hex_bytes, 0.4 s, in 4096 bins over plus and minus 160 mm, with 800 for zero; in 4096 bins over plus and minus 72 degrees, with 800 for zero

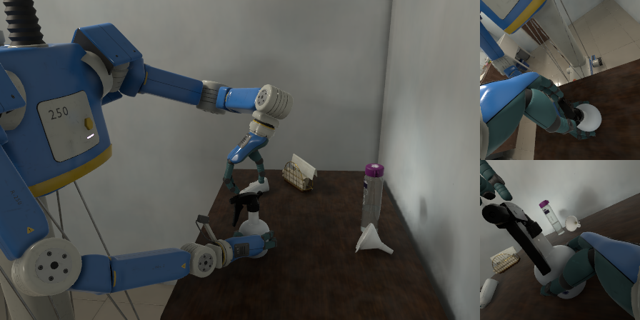R 17 563 916, 19 29 94, 98 0 -19, 74, tips 16 2 126, 21 93 127, 4 89 126. L 5 406 915, 16 99 5, 94 -17 31, 56, tips 15 -11 125, 21 -82 125, 4 -83 125. Camera 612, -1 35 94, 100 4 0

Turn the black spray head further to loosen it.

80080080080080080060C800800800800800800800800800826808800800791A9B69D800800800800800800800800800
